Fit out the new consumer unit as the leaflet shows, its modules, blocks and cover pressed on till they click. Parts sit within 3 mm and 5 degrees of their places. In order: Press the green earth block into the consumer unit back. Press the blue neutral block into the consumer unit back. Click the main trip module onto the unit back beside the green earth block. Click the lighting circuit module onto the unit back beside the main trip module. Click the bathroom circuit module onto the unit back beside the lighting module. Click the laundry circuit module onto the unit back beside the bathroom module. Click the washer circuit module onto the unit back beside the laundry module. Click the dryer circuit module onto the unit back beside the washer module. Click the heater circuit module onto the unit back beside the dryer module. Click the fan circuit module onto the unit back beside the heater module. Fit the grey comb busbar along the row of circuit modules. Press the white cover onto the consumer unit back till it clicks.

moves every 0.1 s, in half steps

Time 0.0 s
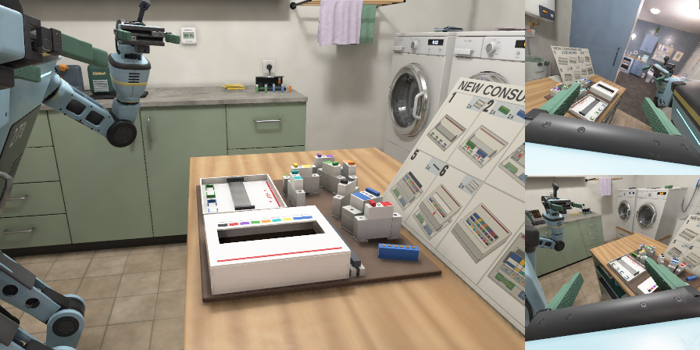C520 R435511382539529588592482465110e390568324 L431503503553507415415493447110e380572561

hold
B501498500
B503495501
B506489502
B509484503
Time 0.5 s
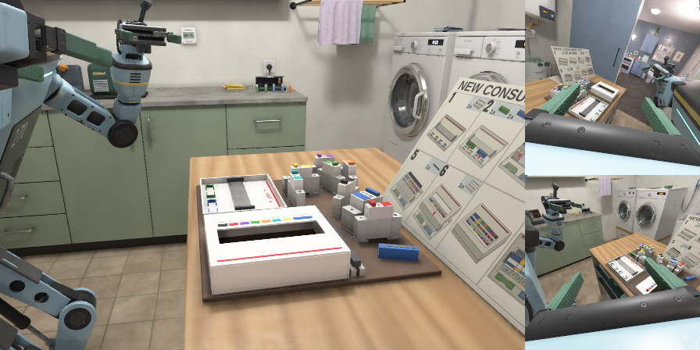C520 R437511381539529588592482465110e392568322 L433503502553506415416493447110e382572559

B512479504
B514474505
B516471506
B518468506
B519466506
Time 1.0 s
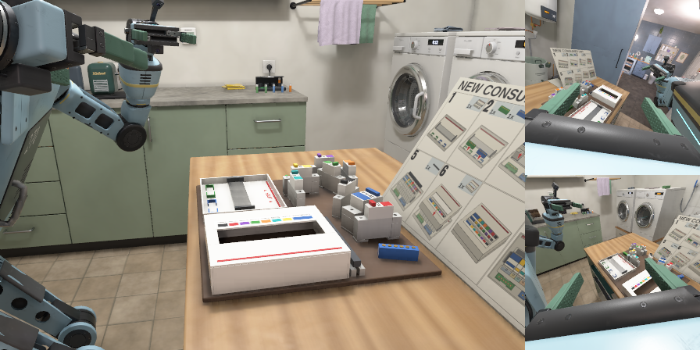C520 R452511370537529589593482467110e407568312 L445503491555507417417493445110e392572549

B520465507
B520465507
B519465507
B518467506
B518469506
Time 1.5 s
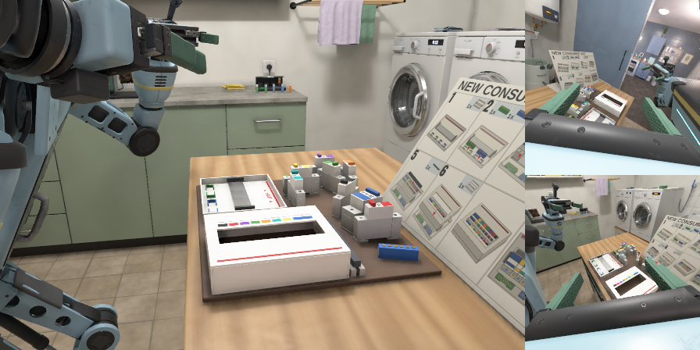C520 R470511357534529590594482470110e426568298 L461503478557507418418493443110e405572535

B516472506
B514475505
B511479504
B509484503
B506489502
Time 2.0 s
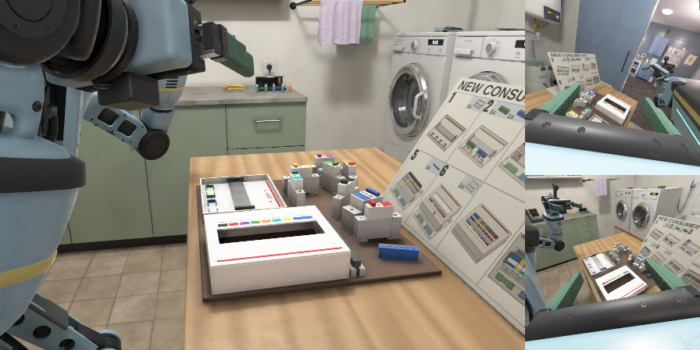C520 R482511350533529590594482471110e440568290 L470503471558507419419493441110e414572526

hold
hold
hold
hold
hold
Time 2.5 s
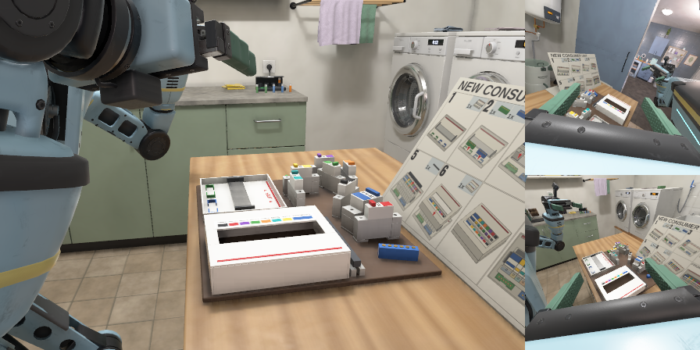C520 R482511350533529590594482471110e441568289 L470503471558507419419493441110e415572525

hold
hold
hold
Re512504506
Re528510516
Re538514522
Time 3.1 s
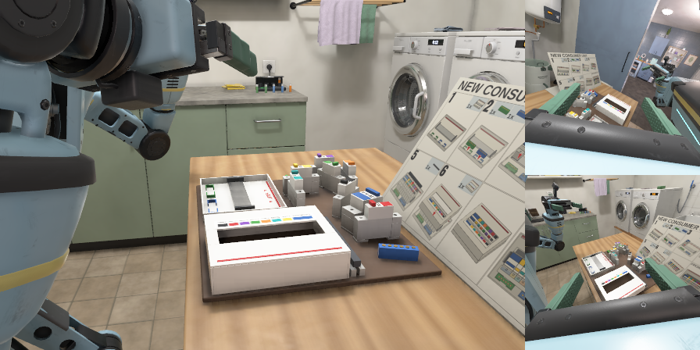C520 R482511350533528590594482471110e444569290 L470503471558507419419493441110e415572525

Re540512523
Re543510525
Re543510525
Re543506525
hold
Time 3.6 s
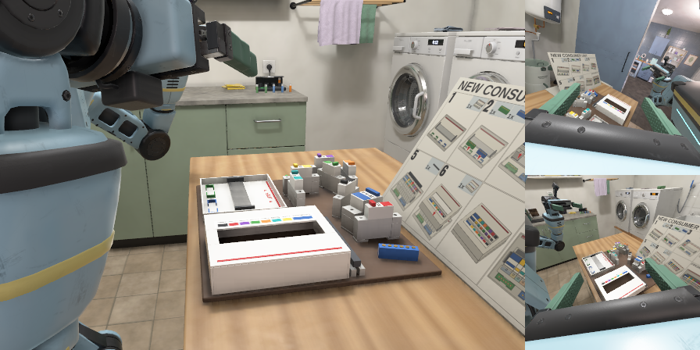C520 R482511350533528590594482472110e455572297 L470503471558507419419493441110e415572525

hold
hold
R523514536492498502460e511496502
R548530573484494504460
R553536588481492505460
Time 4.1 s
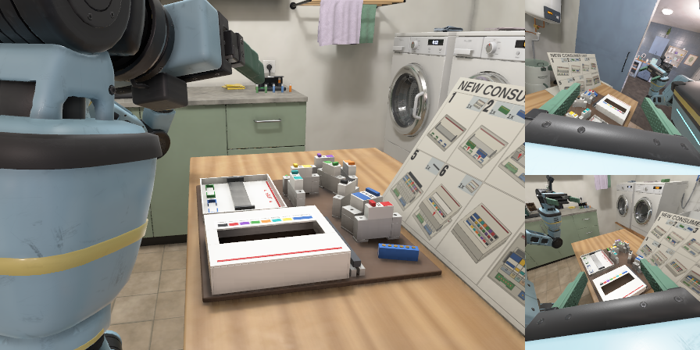C520 R487514358530534589595482475087e458570298 L470503471558507419419493441110e415572525

R549536589481492505460
R547536588482494504460
R543536587482494504470
R536532576484494504500e527420467
R529526561486496503500e524420470
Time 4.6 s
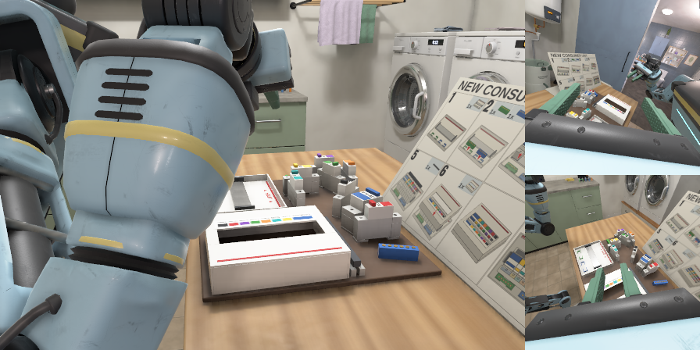C520 R499524382522551583597483485028e465554290 L470503471558507419419493441110e415572525

R523524554488496503500
R522524552490496502500e540444503
R522524550490496502500e552484529
R520522551490496502500e561506551
R521524557488496503500
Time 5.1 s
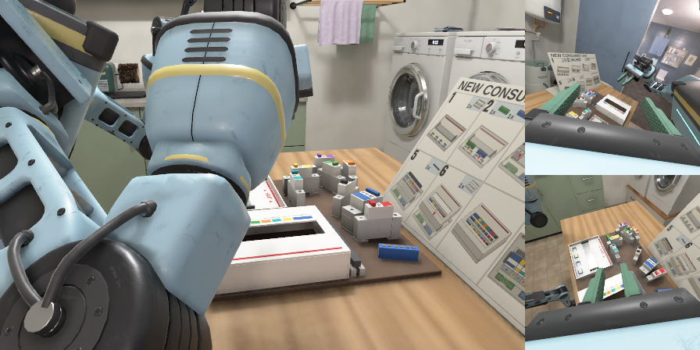C520 R505531396517560578598484491028e478543294 L470503471558507419419493441110e415572525

R523534571484494504500
R526540586481492505500
R526542593479492505500
R522544594478492503500
R519546592478492503500
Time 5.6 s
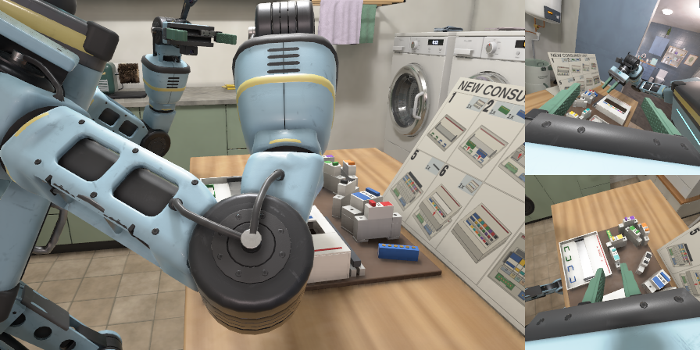C520 R511542420509574566599487501028e497547322 L470503471558507419419493441110e415572525

R517546592479494505500
R515546593479494505500
R513546593479492505500
R511546592479492505500
R509548590479492505500
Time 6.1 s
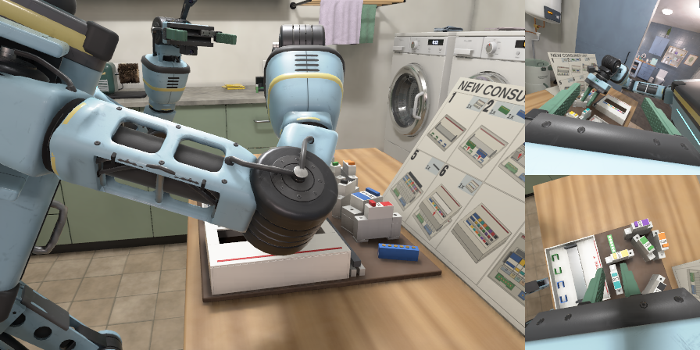C520 R515555446500587549599494511028e504545353 L470503471558507419419493441110e415572525

R505546585481492505500
R503546575485494506500
R502550555489496505500
R502550534492498502500
R502530516
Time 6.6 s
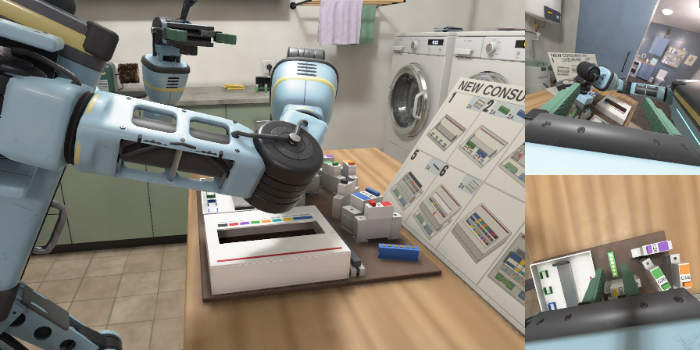C520 R516567463495593536599499517028e503543373 L470503471558507419419493441110e415572525

R501510504
hold
hold
R498520500
R496540501
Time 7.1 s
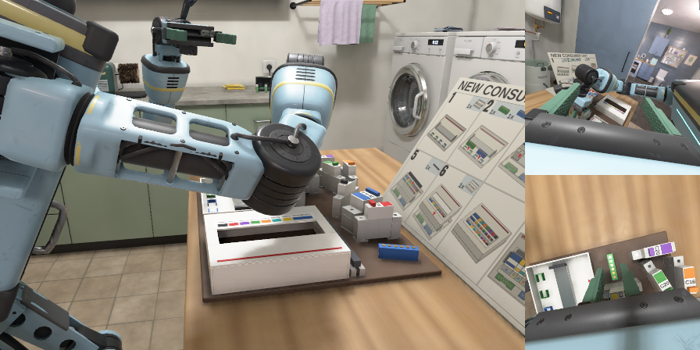C520 R516571464495593535599499517028e502545373 L470503471558507419419493441110e415572525

R496550501500498502500
R497548503
R498542500
R500532500
R500516500
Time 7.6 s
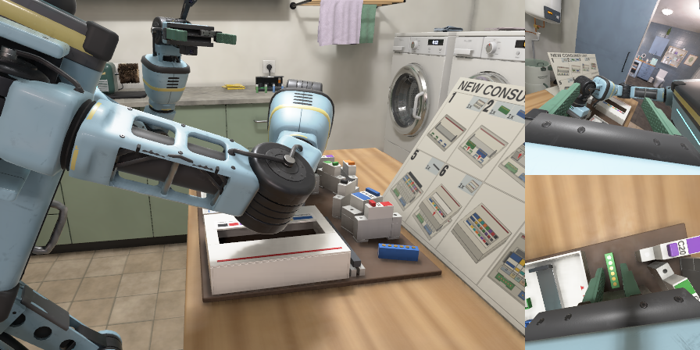C520 R515583464494593535598500518028e500551372 L470503471558507419419493441110e415572525

hold
R500500500
R500500500500500500479
hold
hold
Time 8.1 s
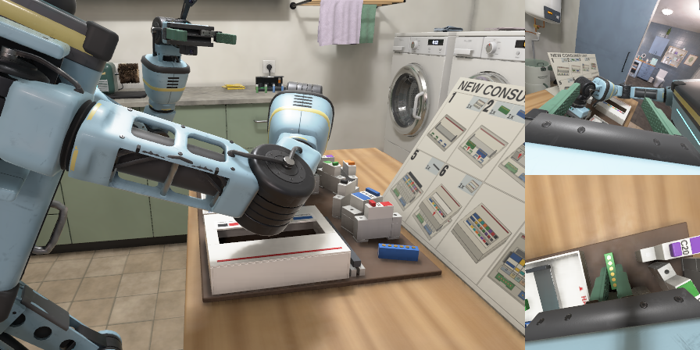C520 R515584464494593536598500518013e500551372 L470503471558507419419493441110e415572525

hold
R500496500
R498474500
R489450498
R468436493499500504500e507484503
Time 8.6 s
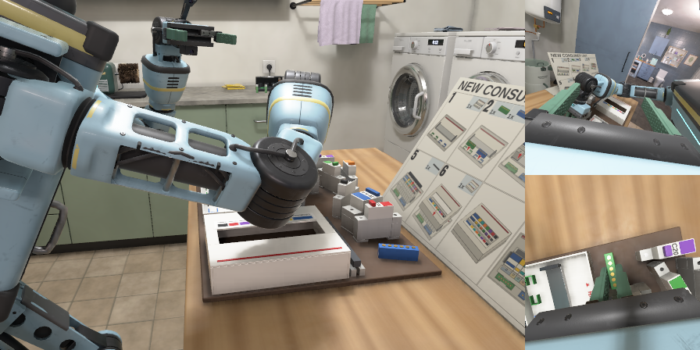C520 R513577464494593536598500517013e501548372 L470503471558507419419493441110e415572525

R443434486500500508500e503492497
R418454482501498512500
R402482477501498514500
R394500477502498516500
R394504477502498516500
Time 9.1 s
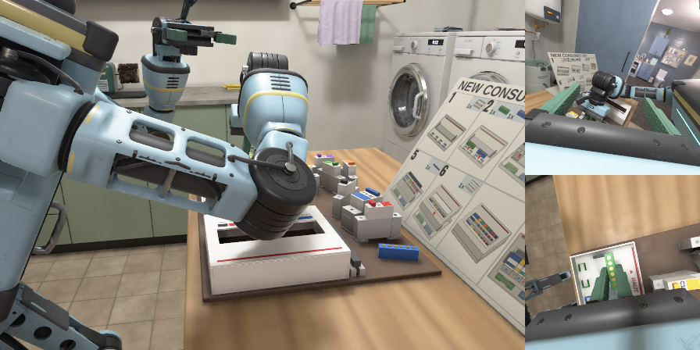C520 R488569458482591537598511519013e501551369 L470503471558507419419493441110e415572525

R394508477501498514500
R400516478501498514500
R427534486501498512500
R459548493
R481538496499500504500
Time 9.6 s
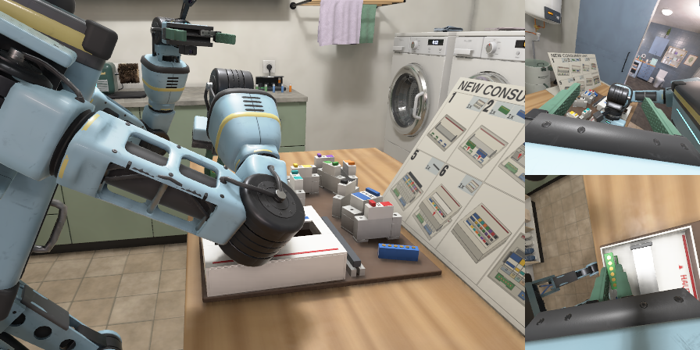C520 R470574455475589538596518520013e497560366 L470503471558506419419493441110e415572525

hold
R503496495500500500500
hold
hold
hold
hold
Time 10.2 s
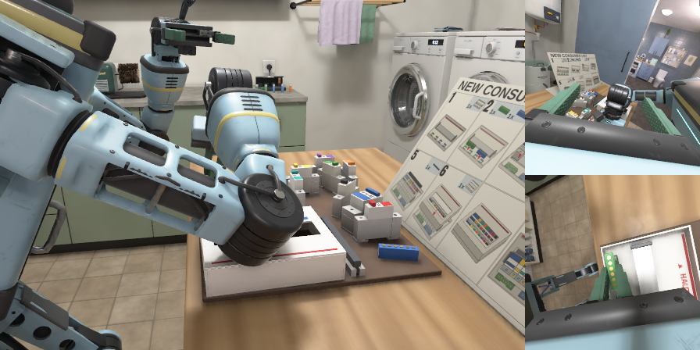C520 R470574455476589538596518520013e497560366 L469503471558506419419493442110e415572525

R504502499500500500500e505492497
Re509484494
Re510482491
hold
hold
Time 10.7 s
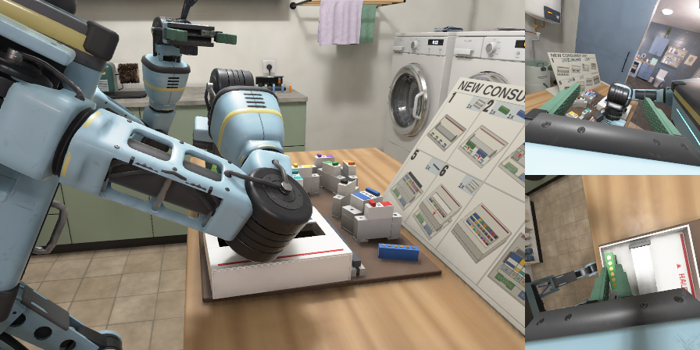C520 R470574455476589538596518520013e499557365 L470503471558507419419493441110e415572525

R500498500
hold
hold
Re507486496
Re520462489
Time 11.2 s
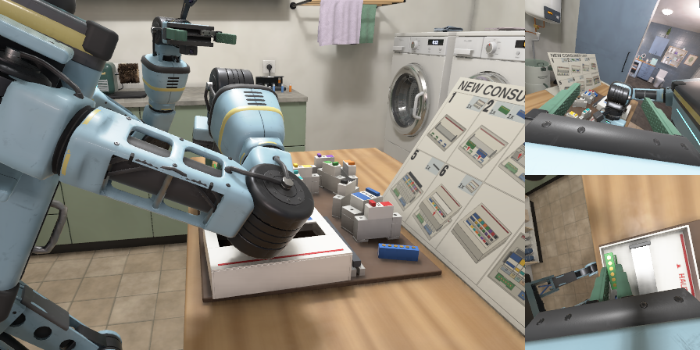C520 R470574455476589538596517520013e499556365 L470503471558507419419493441110e415572525

R498500500e527444483
Re525438484
Re524438486
Re520438489
Re517436492
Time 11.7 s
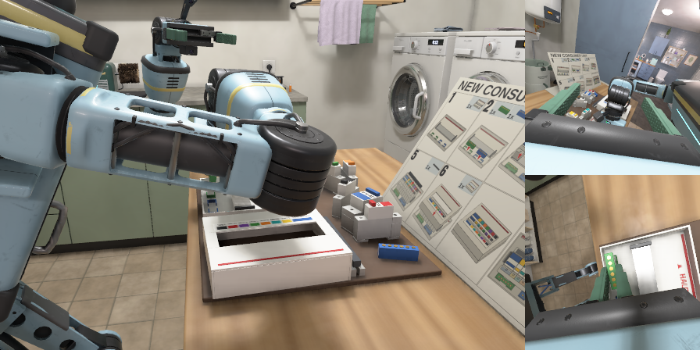C520 R470574455476589538596517520013e506539362 L470503471558507419419493441110e415572525

R500500498e513434493
R500502498e511438493
Re506458499
hold
hold
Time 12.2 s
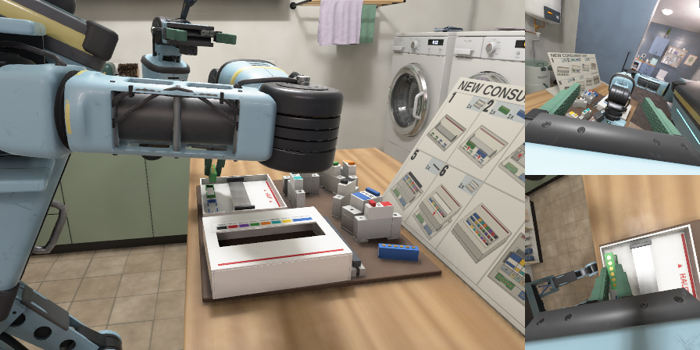C520 R470574455476589538596517520013e508526361 L470503471558507419419493441110e415572525

hold
R495510497499500504500
R490520494499500506500
R493524496
R498522499
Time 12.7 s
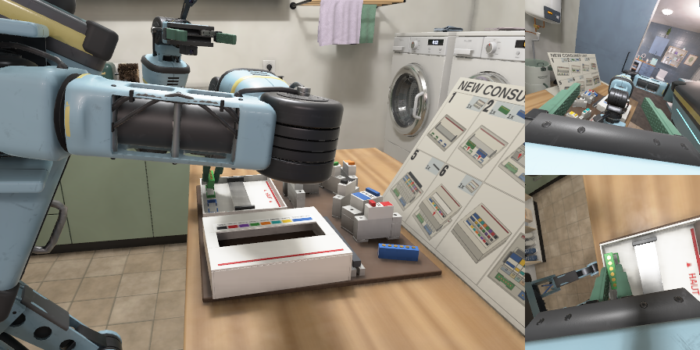C520 R469578454474589538596520520013e508529360 L470503471558507419419493441110e415572525

R500520500
R502516500
hold
R503504497
R503504497492500494500
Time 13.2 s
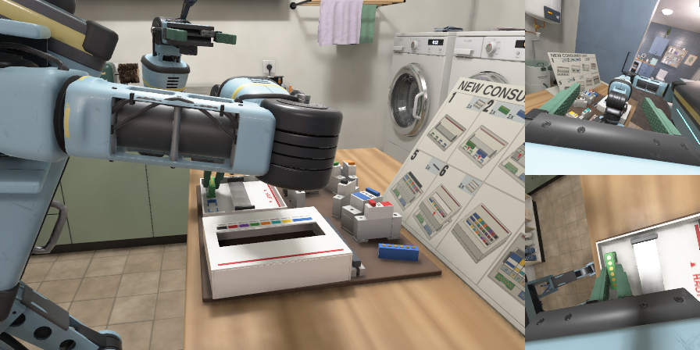C520 R469581454474589537596520520013e508531359 L470503471558507419419493441110e415572525

R502506500488502484500
R500506502493502477500
R498506500502502473500
R498506500503502479500
R498508500501500487500
